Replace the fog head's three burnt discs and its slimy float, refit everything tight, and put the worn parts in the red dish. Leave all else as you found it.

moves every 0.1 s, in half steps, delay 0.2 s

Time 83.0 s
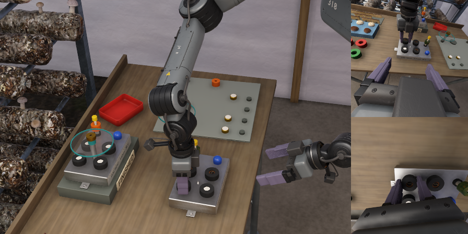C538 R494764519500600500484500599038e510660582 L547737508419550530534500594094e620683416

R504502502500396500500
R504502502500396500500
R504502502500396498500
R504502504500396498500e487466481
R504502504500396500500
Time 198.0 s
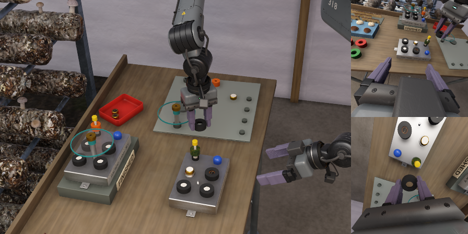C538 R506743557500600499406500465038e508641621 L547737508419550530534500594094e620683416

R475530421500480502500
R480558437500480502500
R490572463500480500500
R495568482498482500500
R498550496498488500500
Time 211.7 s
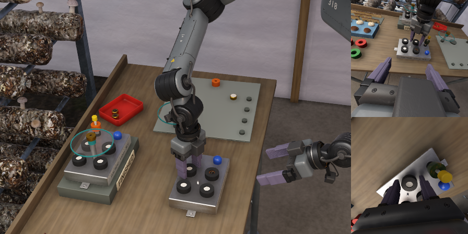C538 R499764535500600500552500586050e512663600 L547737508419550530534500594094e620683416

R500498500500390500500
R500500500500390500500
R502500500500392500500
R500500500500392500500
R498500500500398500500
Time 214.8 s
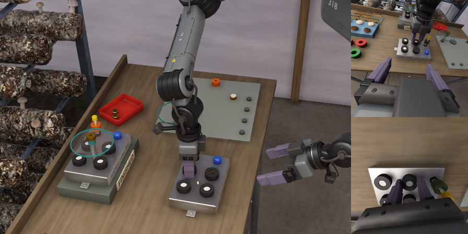C538 R499765535500600500528500596038e512662600 L547737508419550530534500594094e620683416

R498498502500610500500e514518507
R498498504500610500500
R498498504500608500500
R500498504500608500500
R500498504500608500500
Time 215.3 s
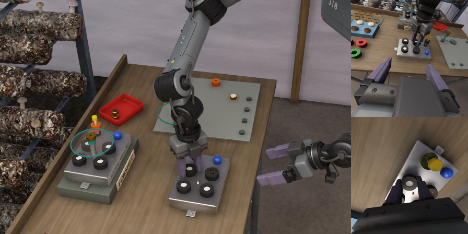C538 R499765535500600500597500525038e516669601 L547737508419550530534500594094e620683416

R500498504500608500500
R500498504500608500500
R502498504502608500500e514518501
R502498504502608500500
R502498504500608500500
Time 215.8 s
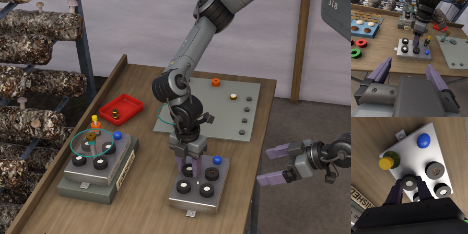C538 R499765535500600500571500430038e521675602 L547737508419550530534500594094e620683416

R502498502500608500500
R502498502500610500500
R502498502500602500513
R502496502500562500500
hold
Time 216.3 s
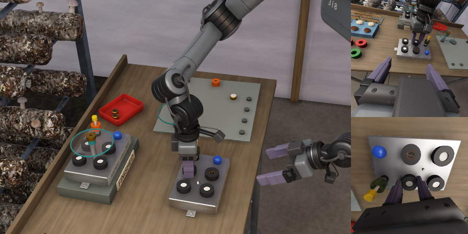C538 R499765535500600500476500403038e527681602 L547737508419550530534500594094e620683416

R502498500500502500500
R502500498500492498500
R502500498500454498500
R500500500500412500500
R500500500500394502500e474474503
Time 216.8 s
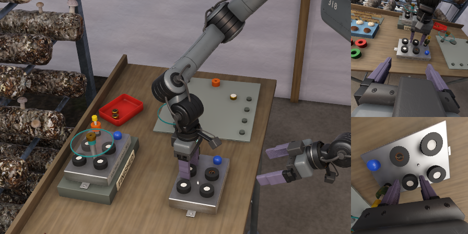C538 R499764535501600500466500406051e527681601 L547737508419550530534500594094e620683416

R500500500500392500500
R498500500500392500500
R500500500500390500500
R502498498500390500500
R500498500500390500500
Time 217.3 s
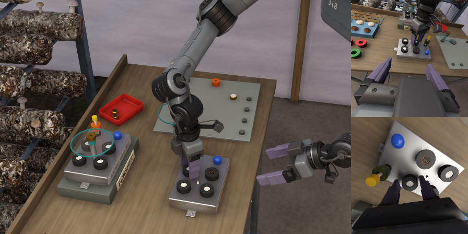C538 R499765535500600500560500420051e521674602 L547737508419550530534500594094e620683416

R498500500500392500500
R500500500500392500500
R500500500500392500500
R500500500500390500500e478472495
R500500500500390500500
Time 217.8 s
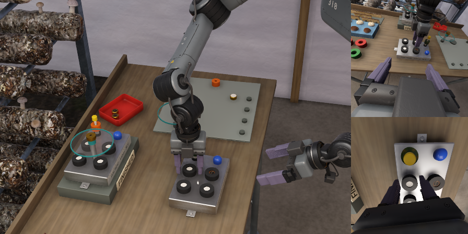C538 R499764535500600500599500511051e516669602 L547737508419550530534500594094e620683416

R500498500500390500500
R500500500500392500500
R500500500500392500500
R500500498500392500500
R500500500500390500500
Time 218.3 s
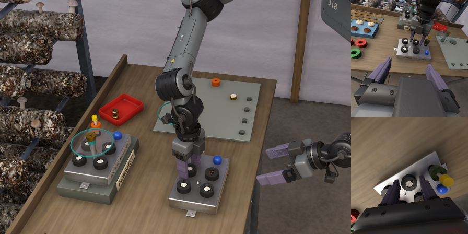C538 R499765535500600500541500591051e511662600 L547737508419550530534500594094e620683416

R500498500500390500500e481468487
R500498500500392500500
R500500500500392500500
R502500500500398500500
R500500498500436500500
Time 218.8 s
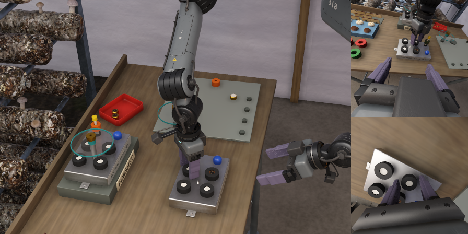C538 R499764535499600500442500581051e507654597 L547737508419550530534500594094e620683416

hold
R500500500
R500500502500500500460
R500500502500500500460
R500500500500500500460
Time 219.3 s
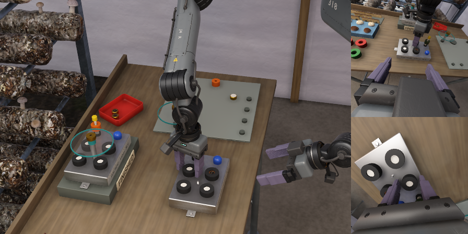C538 R499764535500600500415500553051e506652595 L547737508419550530534500594094e620683416

hold
hold
R500500500500500500460
hold
hold
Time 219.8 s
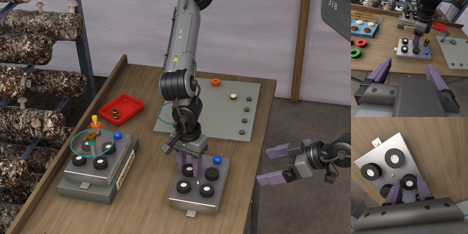C538 R499764535500600500415500553038e506652595 L547737508419550530534500594094e620683416

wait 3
R500500500500544500500
R500500500500588500500
R500500500500602500500
R500500500500602500500
R498500500500602500500
R498500500500602500500e513518509
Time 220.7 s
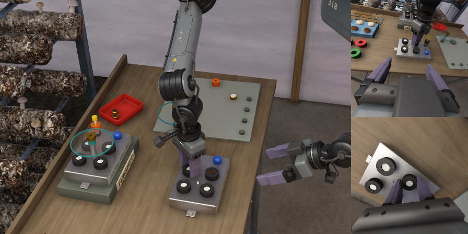C538 R499764535500600500462500592038e509658598 L547737508419550530534500594094e620683416

R498500502500602500500
R498500502500602500500
R498498502500604500500
R498498502500604500500
R498498502500602500500
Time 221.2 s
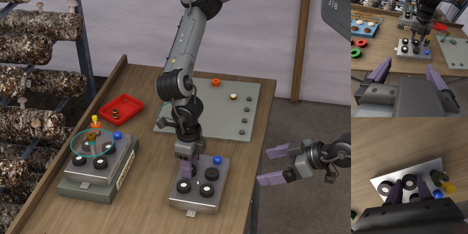C538 R499764535500600500555500584038e513664600 L547737508419550530534500594094e620683416

R500498502500602500500
R500498504500602500500
R500498504500602500500e512516503
R500498504500602500500
R500498504500602500500
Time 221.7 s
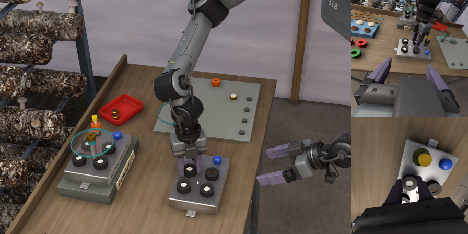C538 R499765535500600500600500501038e517670601 L547737508419550530534500594094e620683416

R500498504500602500500
R500498504500602500500
R502498504500602500500
R502498502500602500500
R502498502500602500500
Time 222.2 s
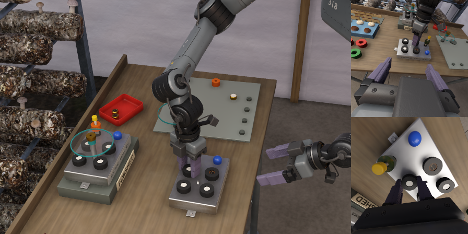C538 R499765535500600500557500418038e523676602 L547737508419550530534500594094e620683416

R502498502500596500500
R502498502500560498500
hold
hold
R500498502500502500500
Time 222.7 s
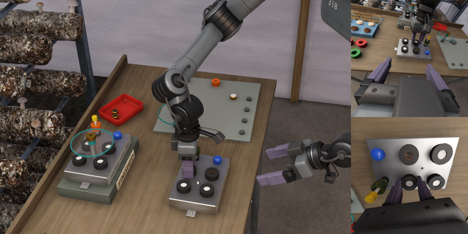C538 R499765535500600500487500401039e527680601 L547737508419550530534500594094e620683416

R500498502500502500513
hold
hold
hold
hold
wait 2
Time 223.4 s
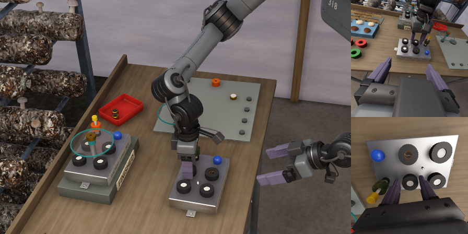C538 R499764536500600500486500401051e527680602 L547737508419550530534500594094e620683416

hold
hold
R500486500e490490503
R502470498500498500500e480480505
R508456498500484500500e470468508
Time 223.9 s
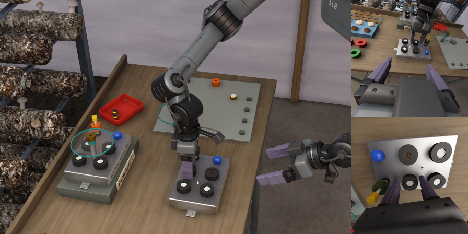C538 R499763535501600500486500401051e526679602 L547737508419550530534500594094e620683416

R520452495500470500500e464460508
R543470487500464500500e470466504
R563494482500464500500e480476495
R567518482500464500500e485484489
R553534485500466500500e487488485
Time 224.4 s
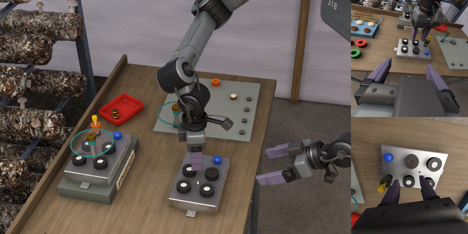C538 R508755533500600500511500401051e518671603 L547737508419550530534500594094e620683416

R528538492500480498500e495498486
R508532498500494498500e504506492
R500524500
R500514500
R500506500
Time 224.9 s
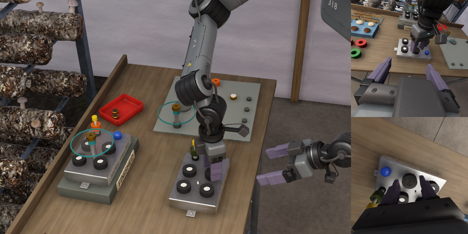C538 R515764531501600500527500404051e518671600 L547737508419550530534500594094e620683416

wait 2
R500500500500500500460
R500500500500500500460
R500500500500500500460
hold
R500500500500500500461
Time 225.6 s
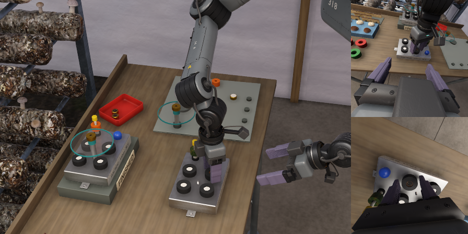C538 R515764531501600500527500404039e518671600 L547737508419550530534500594094e620683416

hold
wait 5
R500500500500456500500
R500500500500412500500
R500500500500396500500
R500500500500396500500e479472489
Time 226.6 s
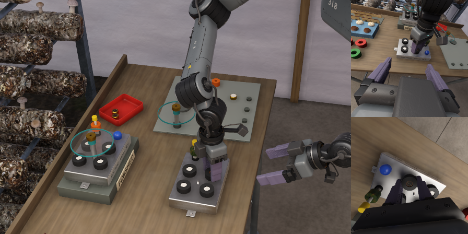C538 R515764531501600500556500417038e516669600 L547737508419550530534500594094e620683416

R500500500500396500500
R500500500500396500500
R500500500500396500500
R502500500500396500500e481472487
R502500500500396500500
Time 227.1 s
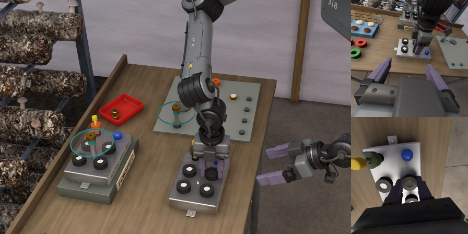C538 R515764531500600501600500502038e512663597 L547737508419550530534500594094e620683416

R502500500500396500500
R502500500500396500500
R502500500500396500500e483470481
R502500500500396500500
R502502500500396500500
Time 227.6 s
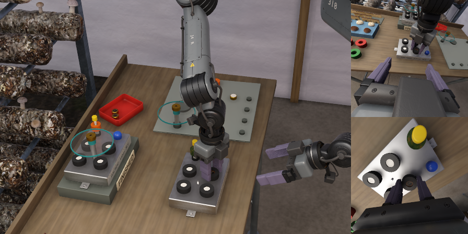C538 R515764531500600500554500584038e507655593 L547737508419550530534500594094e620683416

R502502500500396500500
R502502500500396500500e487468477
R502502500500396500500
R502502500500396500500
R502502500500396500500e495482480
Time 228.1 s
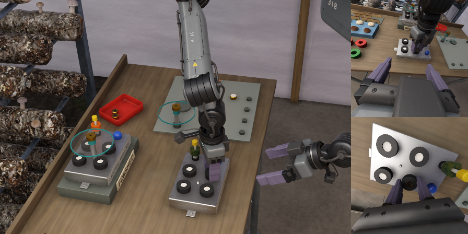C538 R515764531499600500459500591038e503647587 L547737508419550530534500594094e620683416

R502502500500396500500e498492492
R502502500500396500500e500500500
R502502502500396500500e502506506
R502502502500396500500e500500502
R502502502500396500500e500500498
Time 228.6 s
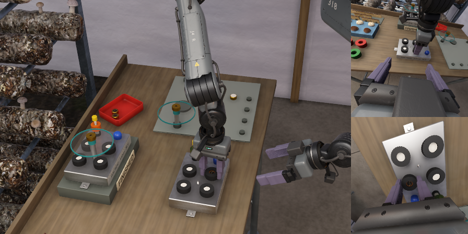C538 R515764531500600500401500516038e503644585 L547737508419550530534500594094e620683416

R502502502500396500500e502506502
R502502500500396500500e500500500
R502502502500396500500e500500496
R502502500500396500500
R502502500500396500500
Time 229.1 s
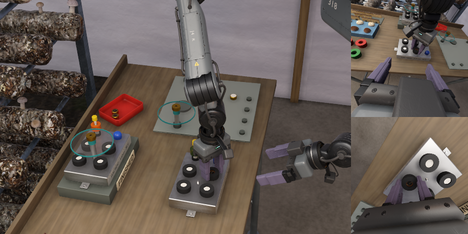C538 R515764531500600499433500426038e502644584 L547737508419550530534500594094e620683416

R502502500500404500513
R500502500500440500500
hold
hold
hold
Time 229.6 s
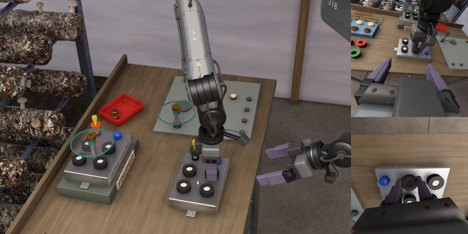C538 R515764531501600500492500400038e501639579 L547737508419550530534500594094e620683416

hold
hold
R500500500500500500500
R500500500500508500500
R500500500500546500500
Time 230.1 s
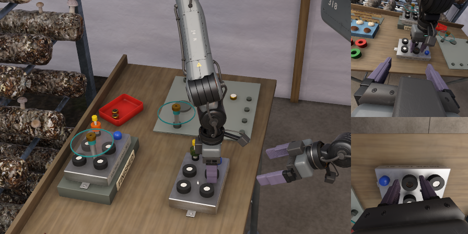C538 R515764531501600500492500400051e501639579 L547737508419550530534500594094e620683416

R500500500500586500500
R500500500500606500500
R500500500500608500500
R500500498500608500500
R500500498500608500500
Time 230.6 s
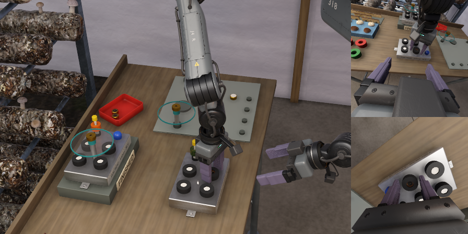C538 R515764531500600499426500433051e503645586 L547737508419550530534500594094e620683416

R498500500500610500500
R498502500500610500500
R500502502502608500500
R502500500500608500500
R500500500500610500500
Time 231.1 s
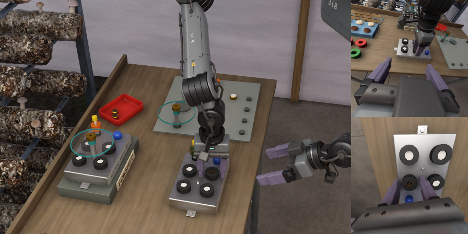C538 R515764531500600500404500529051e507654593 L547737508419550530534500594094e620683416

R500500500500610500500
R500500498500608500500
R500500500500608500500
R498500502500608500500e515522509
R500500500500608500500
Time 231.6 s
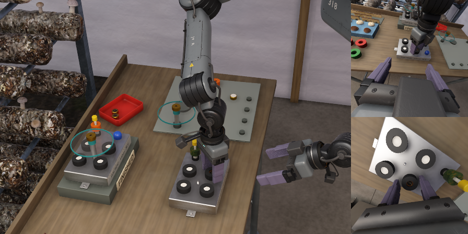C538 R515764531500600500476500597051e512663598 L547737508419550530534500594094e620683416

R500500500502608500500
R500502500502610500500
R500500498500608500500
R500500500500608500500
R500500500500608500500
